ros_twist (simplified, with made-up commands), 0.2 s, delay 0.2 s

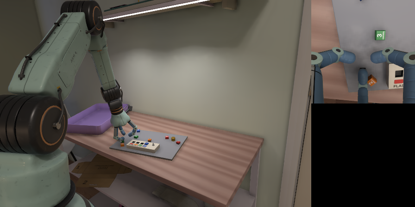R 462 251 28, 23 1 -97, -39 -91 -11, 29, tips 0 -23 132, 19 11 133, -20 11 132. Base. Camera -174 -452 476, 75 59 -29, 60 -80 -7

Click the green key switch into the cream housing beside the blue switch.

twist: {linear: {x: 0.017, y: 0.002, z: 0.007}, angular: {x: 0.00, y: 0.00, z: 0.00}}
gripper: {position: 0.030}
thumb: {thumb_x: 0.000, thumb_y: 0.000, thumb_z: 0.000}
index: {index_x: 0.000, index_y: 0.000, index_z: 0.000}
middle: {middle_x: 0.000, middle_y: 0.000, middle_z: 0.000}
cmd_vel: {linear: {x: 0.000, y: 0.000}, angular: {z: 0.00}}
